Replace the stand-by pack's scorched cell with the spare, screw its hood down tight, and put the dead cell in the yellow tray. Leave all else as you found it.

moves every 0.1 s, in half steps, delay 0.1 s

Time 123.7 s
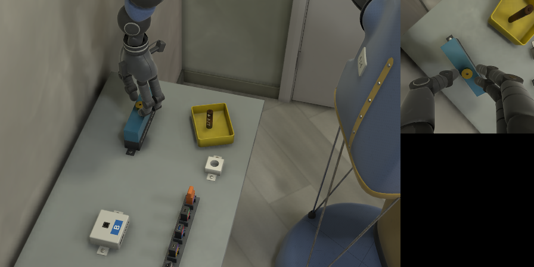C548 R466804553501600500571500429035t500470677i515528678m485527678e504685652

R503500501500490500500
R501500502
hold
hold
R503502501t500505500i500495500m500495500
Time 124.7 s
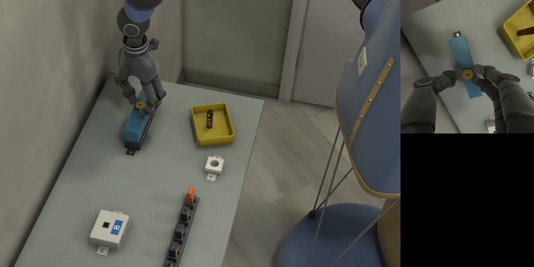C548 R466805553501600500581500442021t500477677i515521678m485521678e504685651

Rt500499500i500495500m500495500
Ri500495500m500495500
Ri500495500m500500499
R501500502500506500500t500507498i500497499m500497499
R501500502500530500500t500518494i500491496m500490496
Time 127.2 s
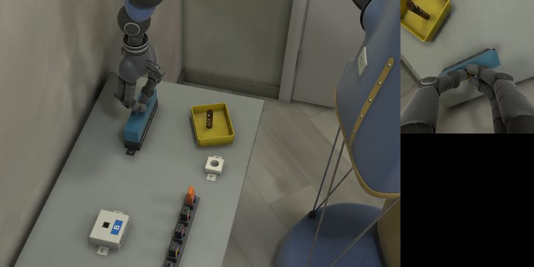C548 R466803552501600500432501427000t500488673i515508676m485514677e504684651

R501502504t500507497i500497498m500491496
Rt500491501i500512501m500506499
R501500504t500475503i500526503m500520501
R501498504t500472504i500530503m500526501
R503488503t500474502i500522501m500521501
R503472501t500489500i500511500
R503458501497496505500m500504500e510480497
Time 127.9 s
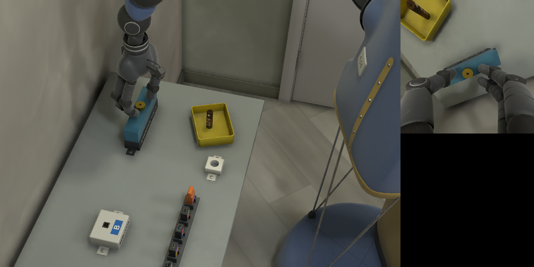C548 R466803553501600500432501427053t500462677i515536678m485537678e504684652

R506450504497488511500
R515444506495482518500
R521444508495476523500
R528448510496474527500
R535452512497474528500e537476536
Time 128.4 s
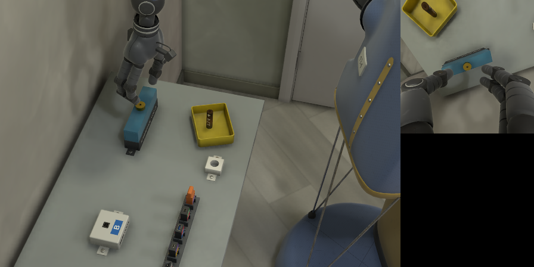C548 R468790553488599496442490419060t500458676i515540678m485540678e512676658

R542456514499474528500e540478538
R547460516499474528500e538486540
R545466515500474525500e534490533
R538470513501480523500
R526482508501486516500
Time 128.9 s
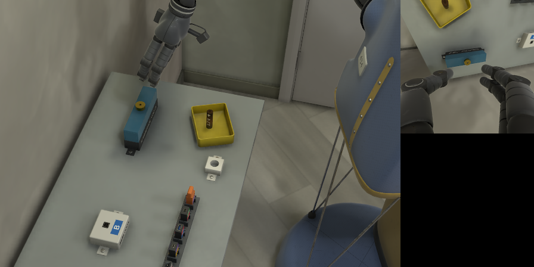C548 R478778556465593489468477408060t500458676i515540678m485540678e525669670

R512492505
hold
hold
hold
hold
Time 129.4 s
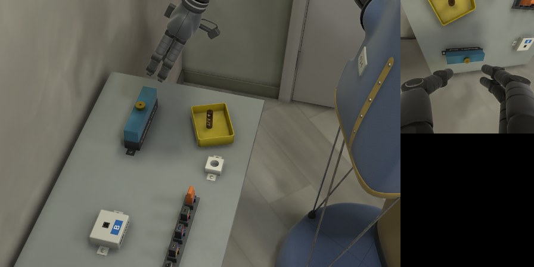C548 R481776557459590487475476406060t500458676i515540678m485540678e528668672

hold
hold
hold
hold
hold
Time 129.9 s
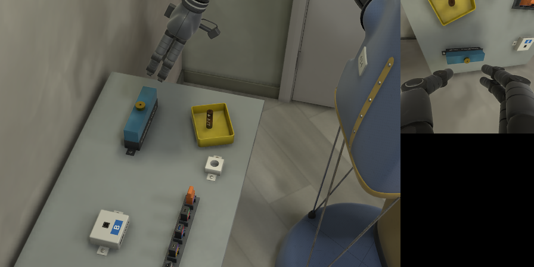C548 R481776557459590487475476406060t500458676i515540678m485540678e528668672

hold
hold
hold
hold
hold
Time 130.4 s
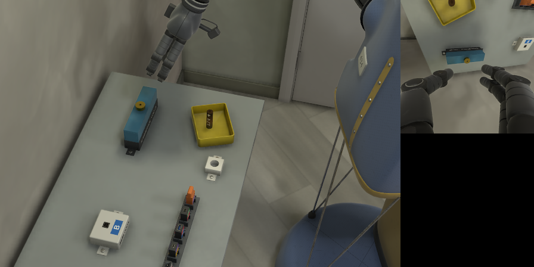C548 R481776557459590487475476406060t500458676i515540678m485540678e528668672

done
